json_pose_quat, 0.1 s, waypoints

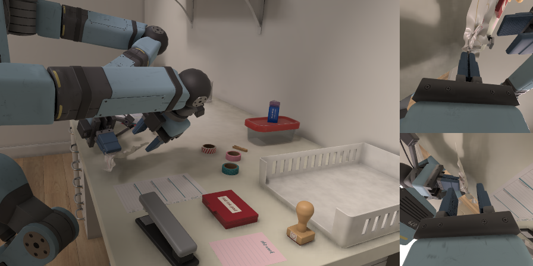R 562 141 89, -65 11 -75, 74 -14 -66, 41. L 471 131 46, 75 -40 -53, 46 -25 85, 2. Camera 905 -485 341, -31 90 -32, 94 34 6
{"right": {"position": [0.562, 0.141, 0.089], "rotation": [0.268, -0.719, -0.600, 0.228], "gripper": 0.041}, "left": {"position": [0.471, 0.131, 0.046], "rotation": [0.418, 0.749, 0.450, 0.250], "gripper": 0.002}}

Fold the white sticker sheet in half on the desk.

{"right": {"position": [0.540, 0.139, 0.070], "rotation": [0.269, -0.717, -0.604, 0.222], "gripper": 0.031}, "left": {"position": [0.471, 0.130, 0.046], "rotation": [0.417, 0.747, 0.453, 0.251], "gripper": 0.000}}
